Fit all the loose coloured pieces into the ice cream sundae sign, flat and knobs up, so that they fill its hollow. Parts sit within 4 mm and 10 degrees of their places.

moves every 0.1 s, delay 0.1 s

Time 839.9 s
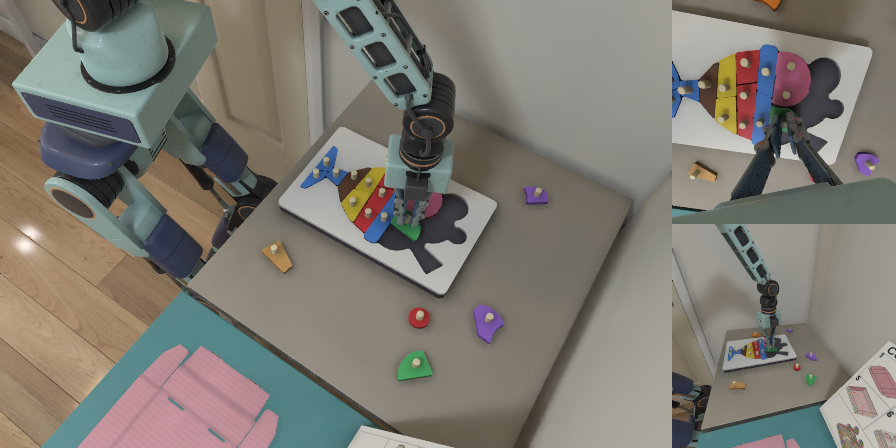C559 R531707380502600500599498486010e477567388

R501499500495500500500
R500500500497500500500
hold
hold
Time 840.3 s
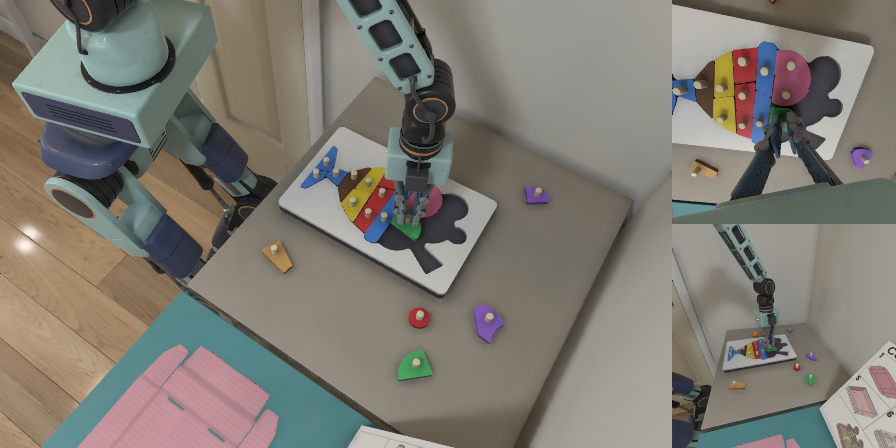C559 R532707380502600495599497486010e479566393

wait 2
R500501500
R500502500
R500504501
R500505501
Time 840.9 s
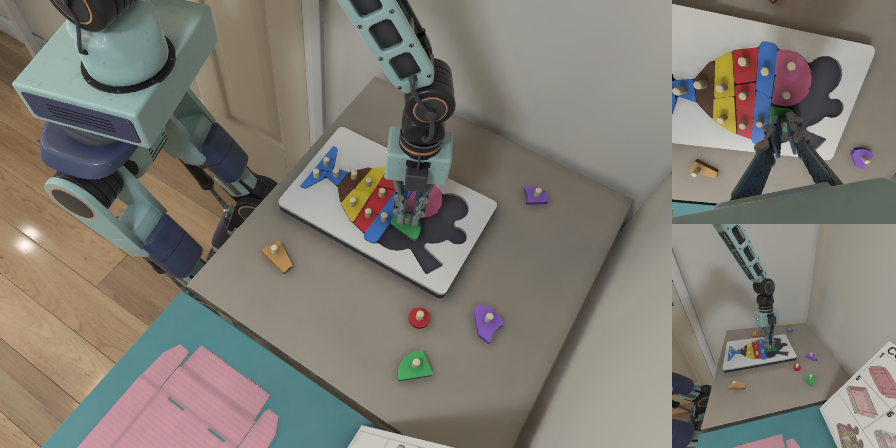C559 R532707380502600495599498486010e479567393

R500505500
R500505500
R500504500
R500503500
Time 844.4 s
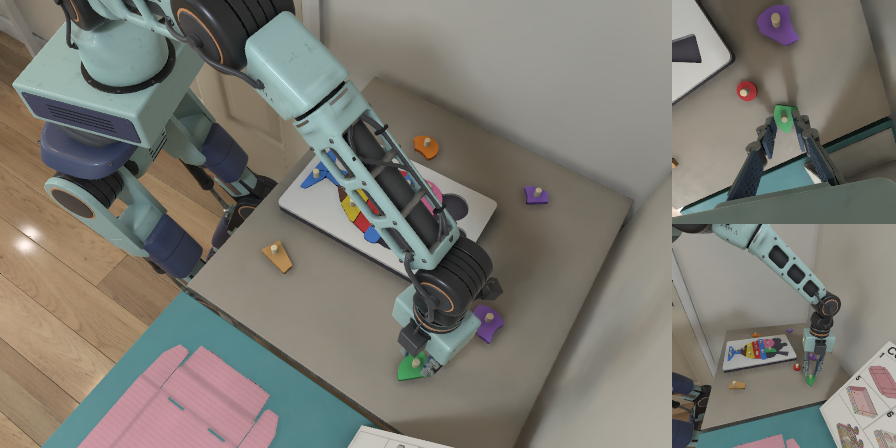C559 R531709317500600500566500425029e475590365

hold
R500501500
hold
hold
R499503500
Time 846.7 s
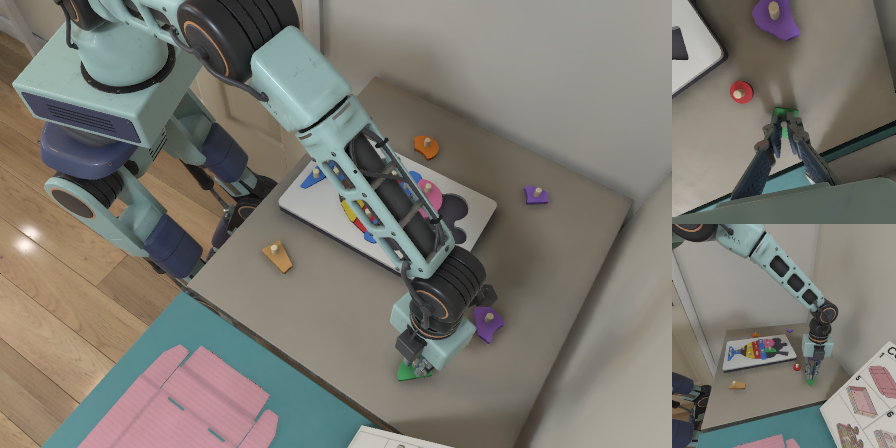C559 R530714317501600499567499425010e476592364

R500474501500498500500e492482502
R499470504500496500500e492479504
R499474510500489500500
R498485517501481500500
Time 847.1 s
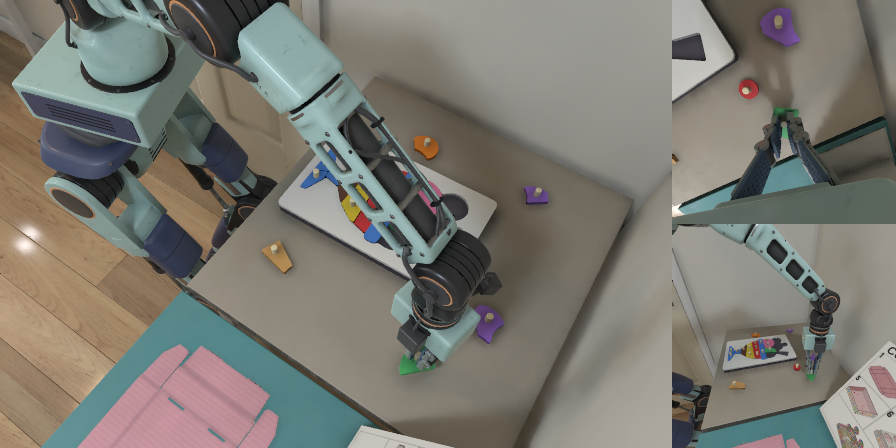C559 R530703318501600499570498429010e472584366

R497493524500472501500
R496498531500464501500
R496500536500459500500
R496500537501457500500
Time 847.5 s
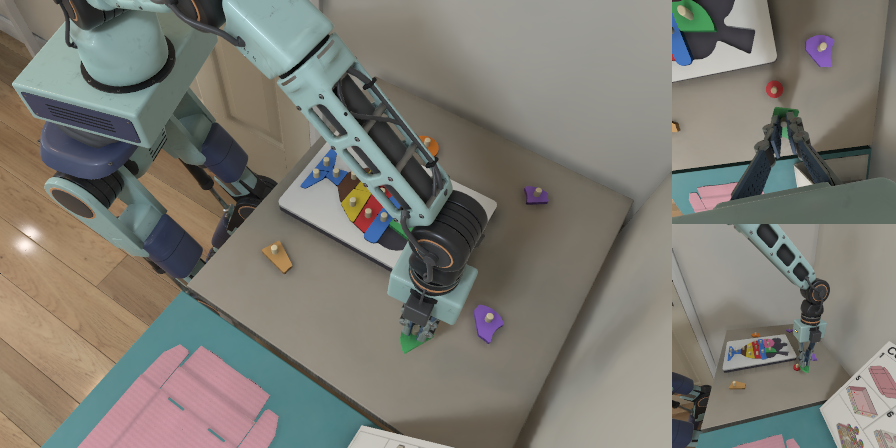C559 R529701330501600499595499468010e469576369

R496499536501458501500e490489501
R496500537501457501500
R496500536501458500500
R495500537501458500500
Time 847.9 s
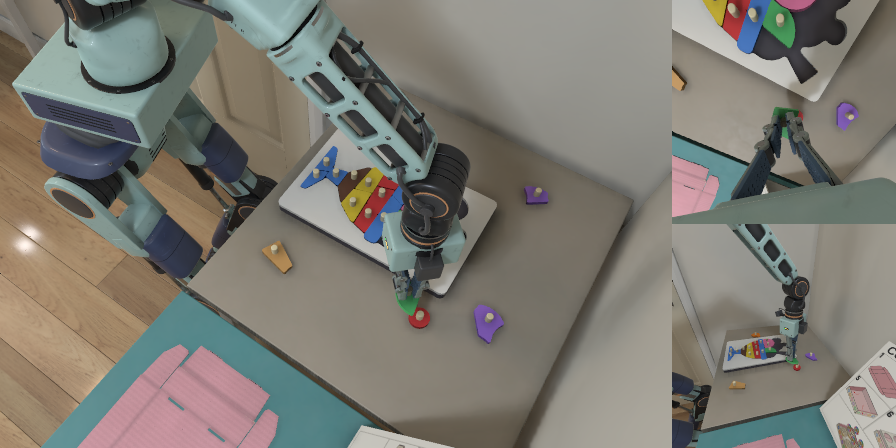C559 R527701348501600500592499539010e466571370

R495500537501457500500
R496500536500458500500
R496500534500461500500
R496501533501463500500e497498499
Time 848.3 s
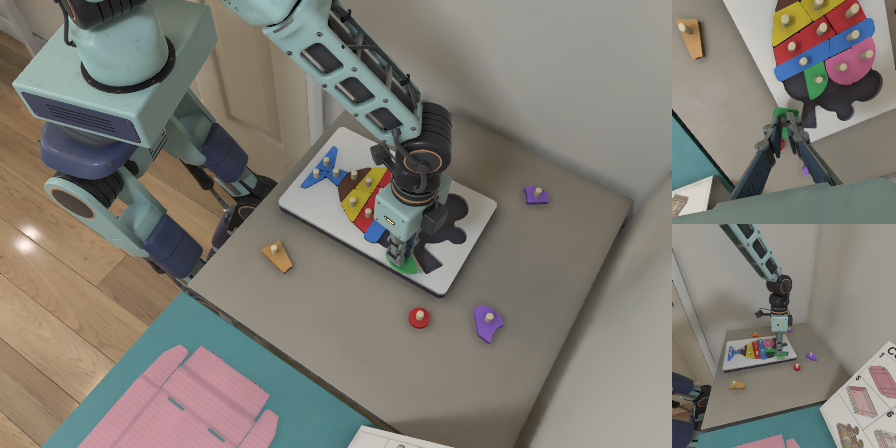C559 R526700362501600500557499582010e464568372

R497505525501471501500e499502497
R498508516501480501500e502505497
R499510510501488500500e504506498
R499511505e504505498
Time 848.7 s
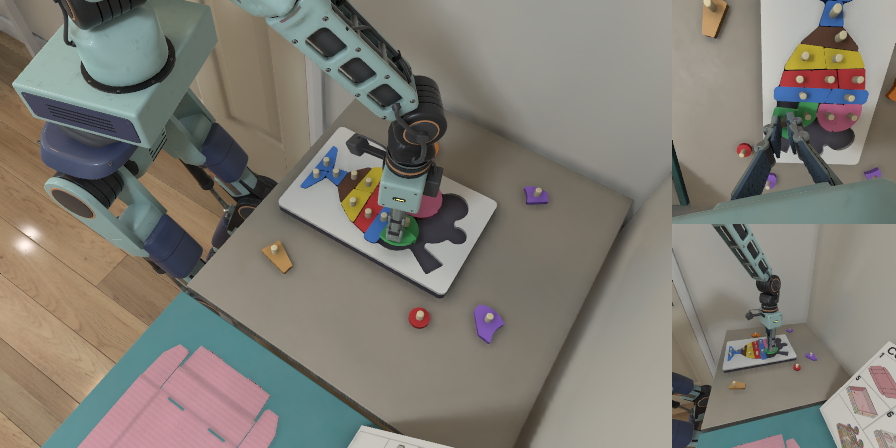C559 R525704372501600501520499598010e465569371

R500510501500499500500e504505498
R500508500e504504499
R500505500e503503500
R500503500e501501500
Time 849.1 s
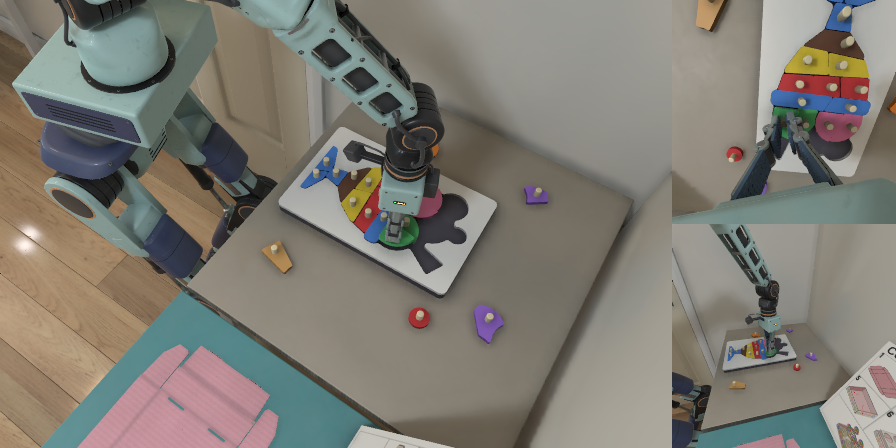C559 R525707372500600501519499598010e466571371

hold
hold
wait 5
R501500499
R501501499
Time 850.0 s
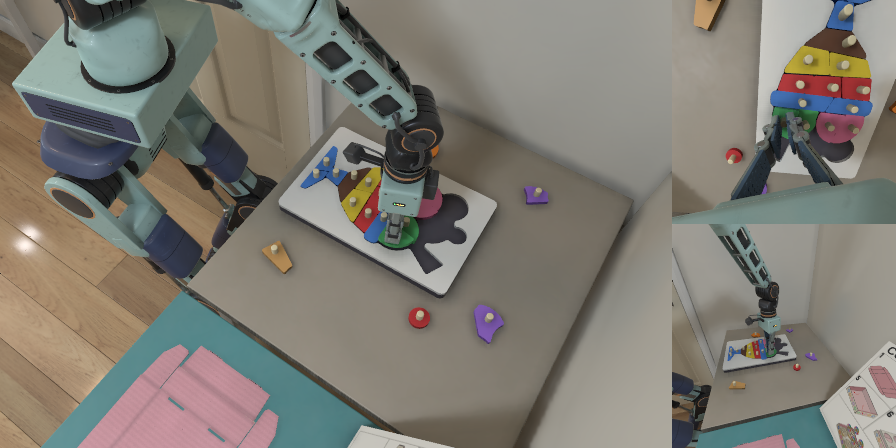C559 R525707372501600501519499598010e467571371

R500503499
R500504499
R500505500
R501505500499499499500
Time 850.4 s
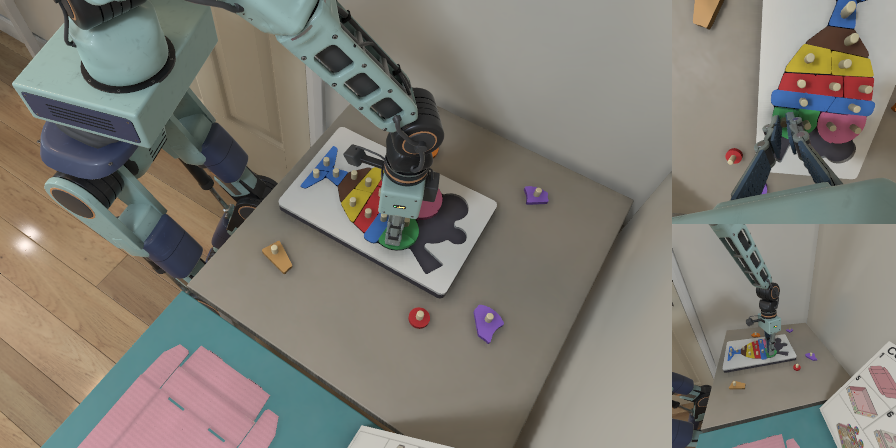C559 R525709372500600501519499598010e467572370

R501504500
R500502500500500500500
R500502500
hold
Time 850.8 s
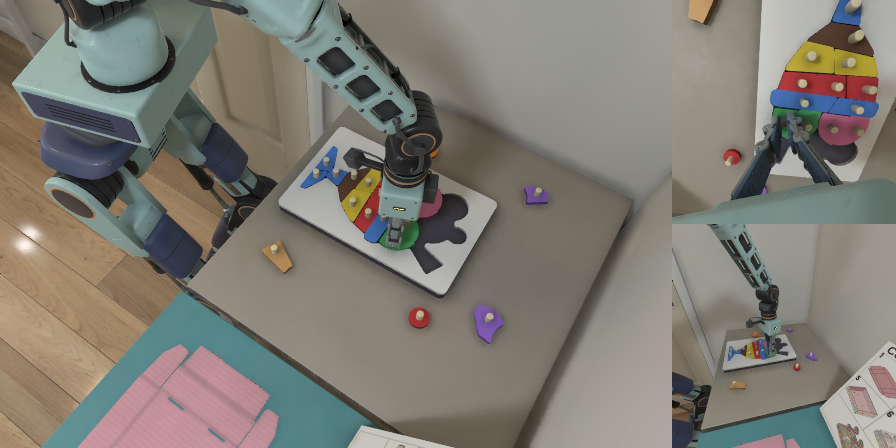C559 R525710372501600500518499598010e468573370

R500500500
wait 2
R500500500500500500510
R500500500500500500508
hold
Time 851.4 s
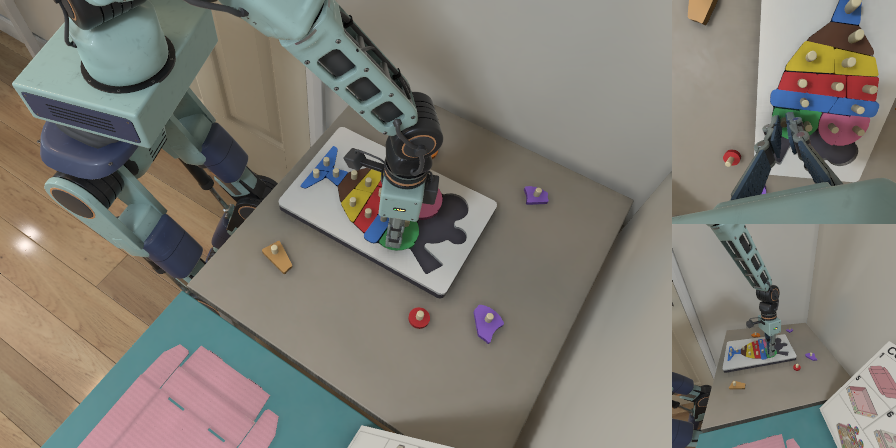C559 R525710372501600500518499598012e468573370

hold
R500497500
R500491500
R501487503500499500511
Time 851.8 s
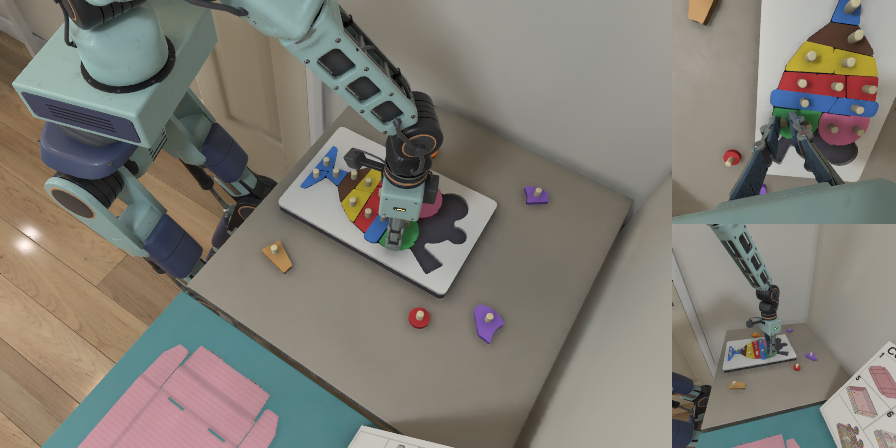C559 R525708372501600500518499598018e467572371

R503487508500498500500
R507491518500497500500
R510496530500495500500e509499510
R514499541500493500500
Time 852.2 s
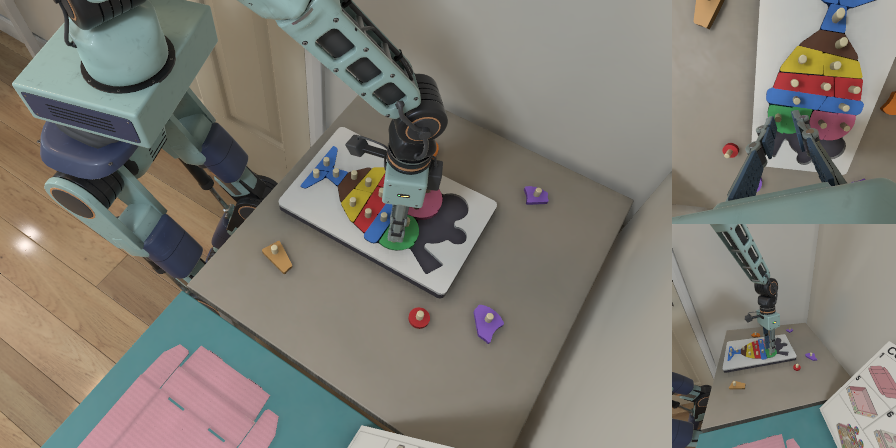C559 R527705377501600500515499599030e468569374

R517500550500492500500
R520501556500491500500
R520500557500490500500
R520500556500490500500e522508525
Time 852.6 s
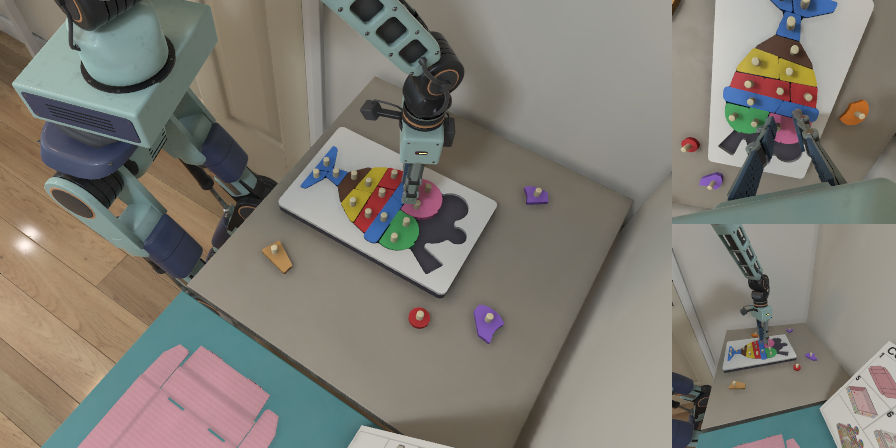C559 R535705400501600500502500600030e478571385

R519500555500491500500e521510524
R518501550500492500500
R514502540500493500500
R510505528501495499500
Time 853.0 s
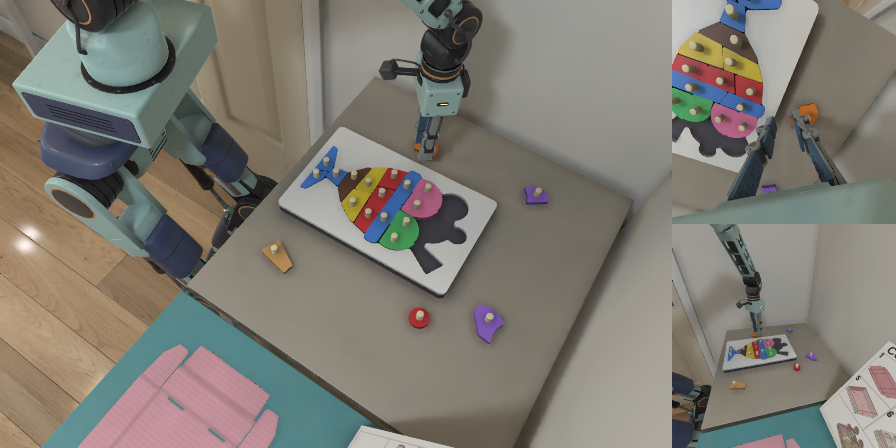C559 R543705422500600500489500599029e487575395

R506508516
R503509508
R501507502500499500500
R500506500
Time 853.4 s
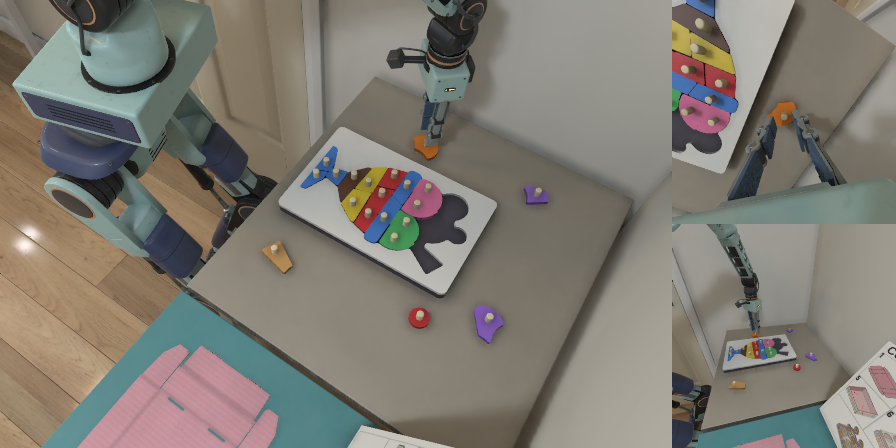C559 R546708429501600501485500599029e489578398

R500504500
R500502500
hold
hold
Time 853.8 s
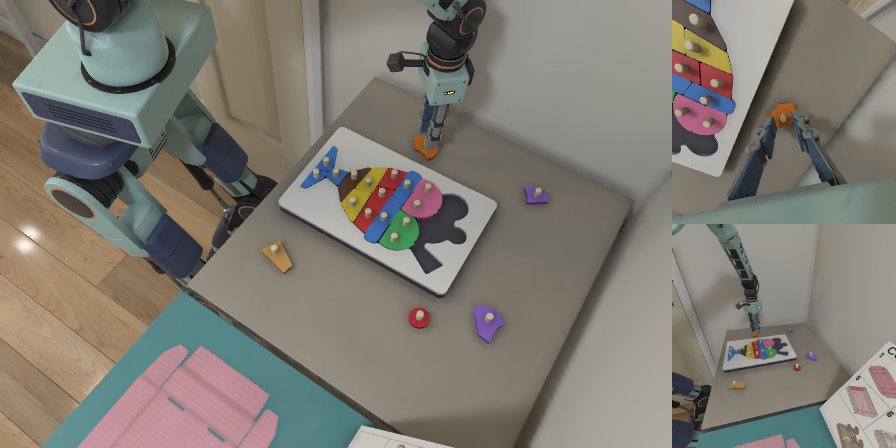C559 R546709429501600501485500599030e490579398

R499504499
R499507499
R500510500
R500511500500500499494
R500509500
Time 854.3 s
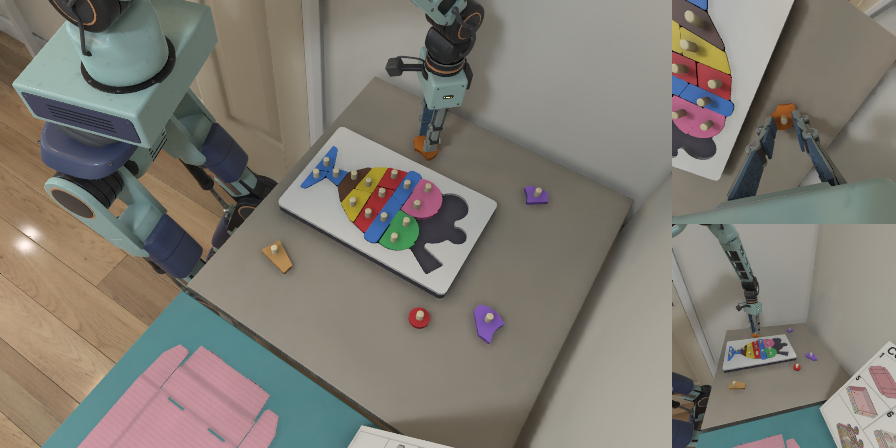C559 R546713429501600501485500599029e491581398

R500505500
R500503500500500500490
R500503500500500500490
R500503500500500500481
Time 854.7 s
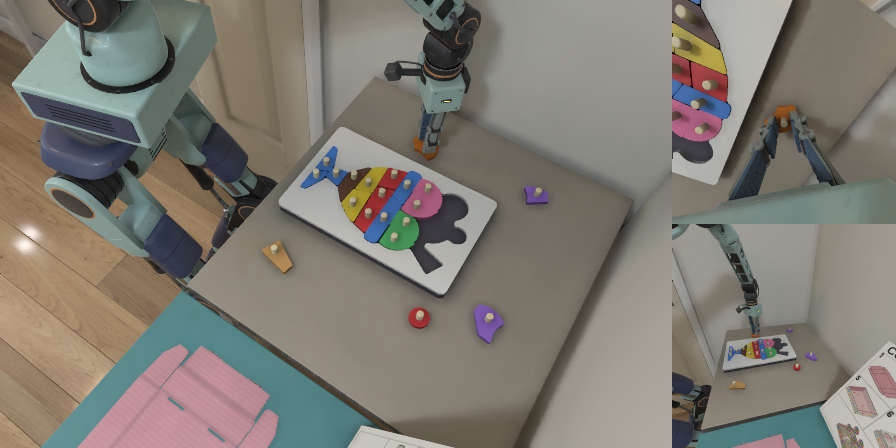C559 R546714429501600500485500599014e492581398

hold
hold
hold
hold
hold
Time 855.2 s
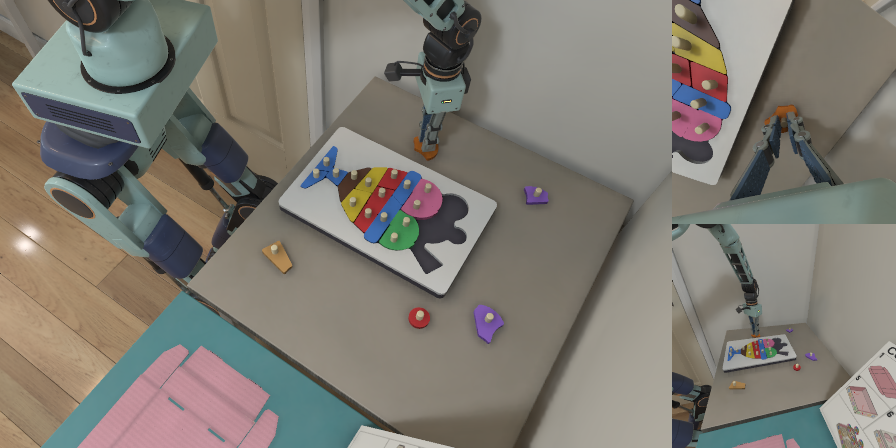C559 R546714429501600500485500599011e492581399

hold
hold
hold
hold
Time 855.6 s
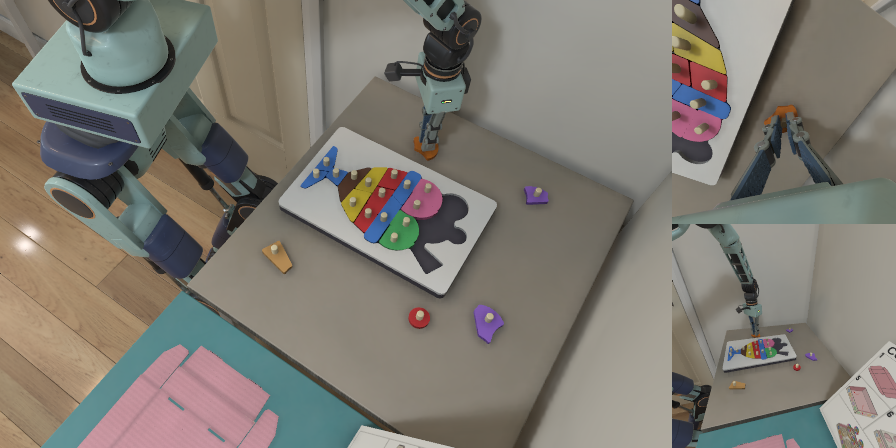C559 R546714429501600500485500599010e492581399

R500494500
R500485499
R501474498500501500500e490487493
R502469494e487485490
R504475484501502501500e488489489
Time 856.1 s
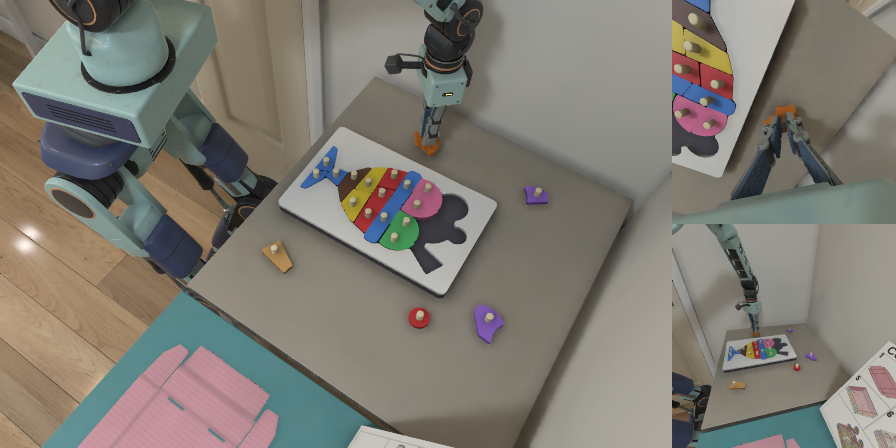C559 R546706428502600500486500599010e487576396

R506485473501503501500e491496485
R511494458500505500500e493503480
R513499449500506500500e494507477
R514501446500506500500e494510476
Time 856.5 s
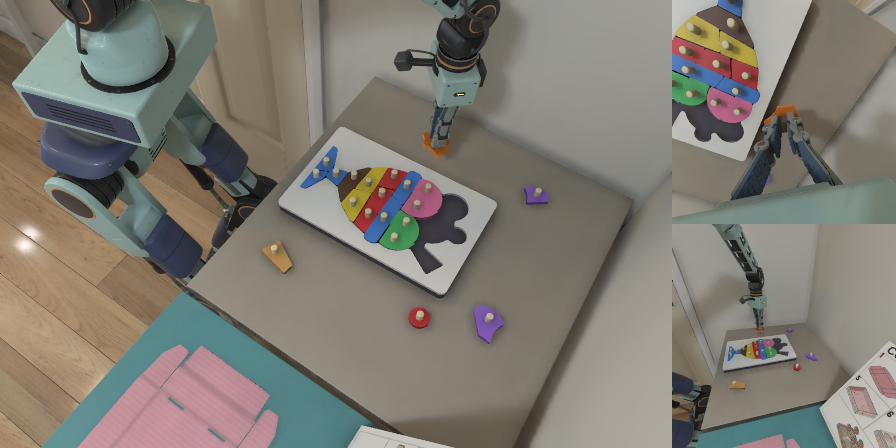C559 R549700414501600501491500600010e484576388

R513501449499506500500e495511479
R510504459499505500500
R507507470499504499500
R504511483
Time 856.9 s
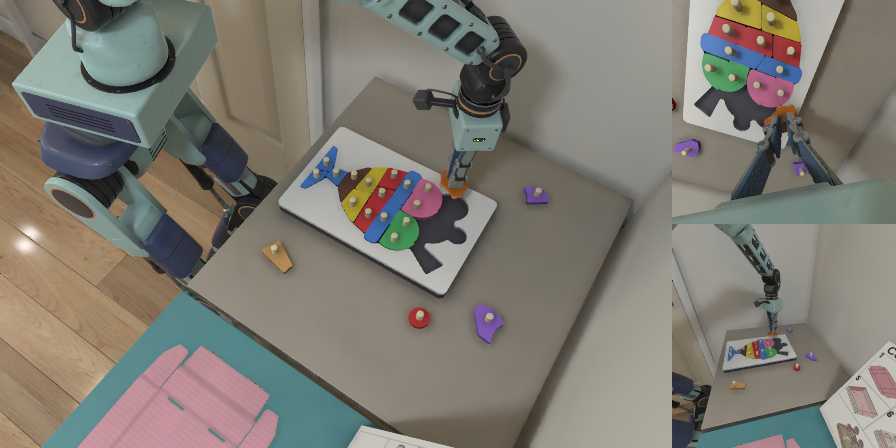C559 R554702393501600501499499600010e483581381

R502511493
R501510498
R501508500
R500505500
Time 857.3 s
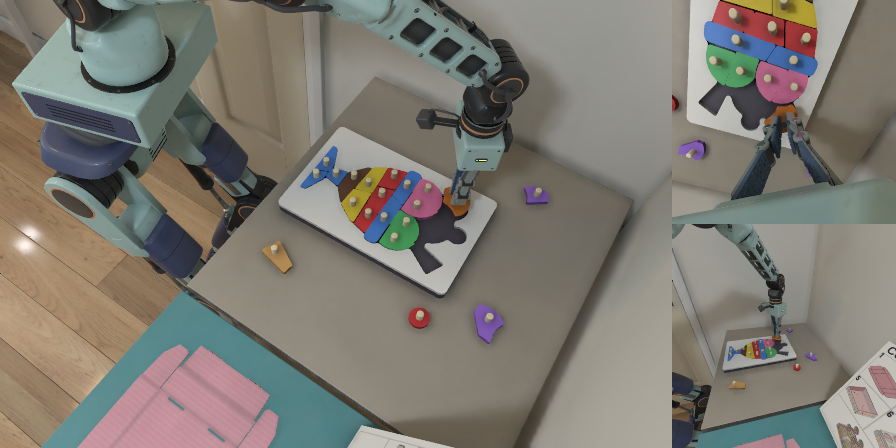C559 R555706390502600500501500600010e484584380

R500503500
hold
hold
hold
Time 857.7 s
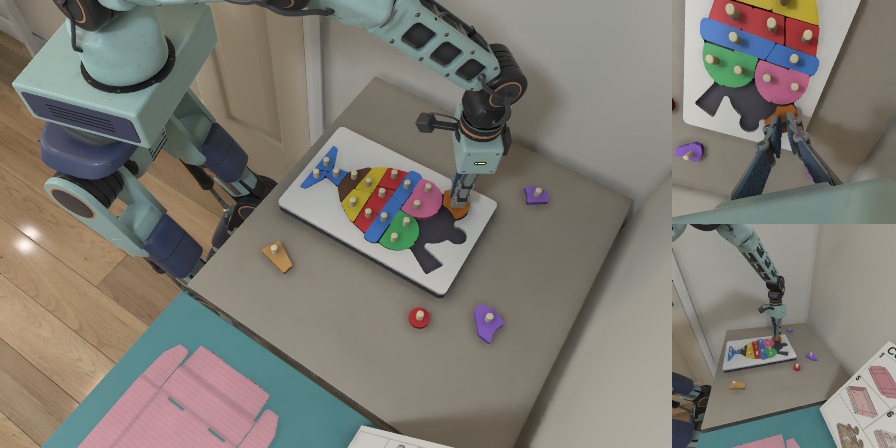C559 R555707390502600500501500600010e484584380

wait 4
R499501500
R499502500500501500500
R500503500
R500505500
R500505500
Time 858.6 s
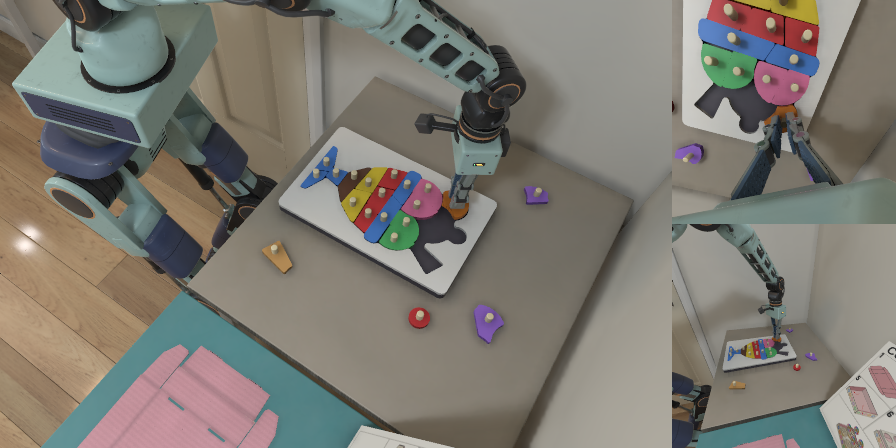C559 R554709390502600500501500600010e485585380

R501504501500499500500
R501503501500498500500
R501503501
hold
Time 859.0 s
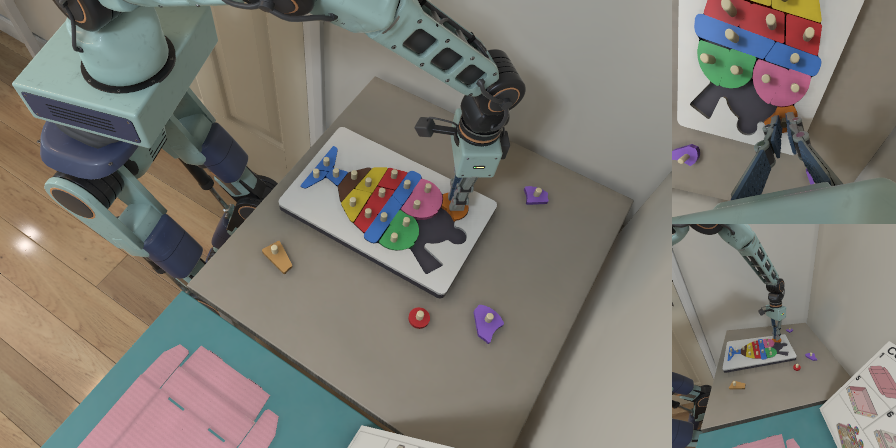C559 R555710390501600500500500600010e485586380

hold
R500501500500500500510
R500501500500500500509
hold
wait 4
